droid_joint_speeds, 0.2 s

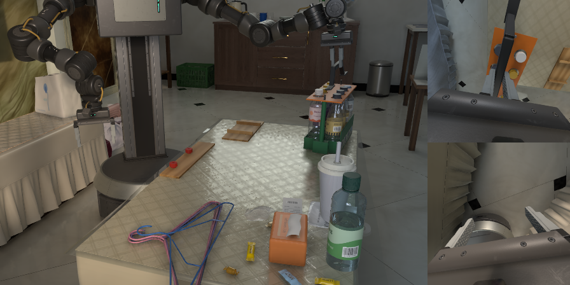R joints 59 31 -88 88 -74 -25 143, 475 -231 100, 0 0 -100, 0 -100 0, 110. L joints 50 35 17 57 14 -110 -94, 559 689 343, 5 9 -99, -69 -72 -10, 17. Torso joints 595. Base. Camera 1910 -208 584, -90 27 -34, 29 96 -1

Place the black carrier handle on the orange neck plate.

[0.00, 0.00, 0.00, 0.00, 0.00, 0.00, 0.00, 0.00, -0.26, 0.20, 0.50, 0.00, -0.12, -0.13, -0.32, 0.90, 0.000, 0.000, 0.000, 0.00]
